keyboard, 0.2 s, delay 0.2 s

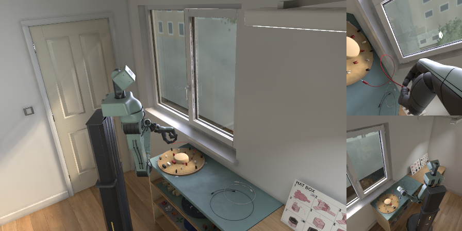R -60 1035 1797, 45 80 -39, 82 -20 54, 0, tips 22 44 128, 25 65 131, 8 54 76, -13 52 68. Base. Camera 1381, -3 41 91, 100 6 0

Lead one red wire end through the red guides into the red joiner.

> a18 w19 q4
